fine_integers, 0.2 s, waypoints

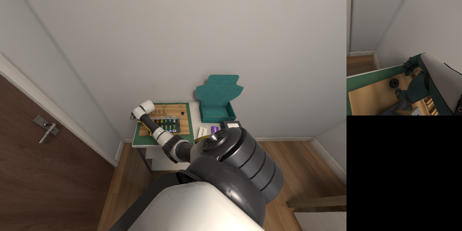R 591 -306 65, 0 0 -100, 100 -5 0, 40, tips 15 19 124, 23 74 125, 6 74 126, -10 40 66, -21 39 59. Base. Head -47 49. Camera 44 -61 753, 44 -48 -76, -74 -68 0
59056,-30550,6475,-22737,-21650,43,3972,1488,1939,12421,2346,7418,12515,611,7405,12561,-968,4015,6583,-2121,3869,5911,0,0,0,-8274,8616

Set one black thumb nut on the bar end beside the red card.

59120,-30398,5485,-22737,-21651,42,3321,1538,2539,12371,2346,7167,12515,611,7055,12461,-971,4017,6561,-2093,3872,5912,24,-10,1,-8267,8614
